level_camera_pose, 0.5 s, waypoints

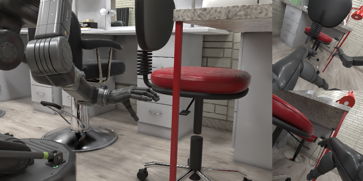R 39 237 923, 78 63 -3, 60 -76 -24, 96, tips 15 -12 123, 21 105 124, 4 107 126, -13 107 121, -27 101 104. L -314 176 1239, 31 39 -87, -95 20 -25, 96, tips 15 12 123, 21 -106 124, 4 -106 125, -13 -107 122, -28 -104 102. Camera 701, 0 18 98, 100 -1 0
R510559481578563497560424476096t500500500i500500500m500500500r500500500l500500500 L421544560531539413405520475096t500500500i500500500m500500500r500500500l500500500

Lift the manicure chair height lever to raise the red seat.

R509559481578563497560424476096l499503498 L421544560531540413405520475096
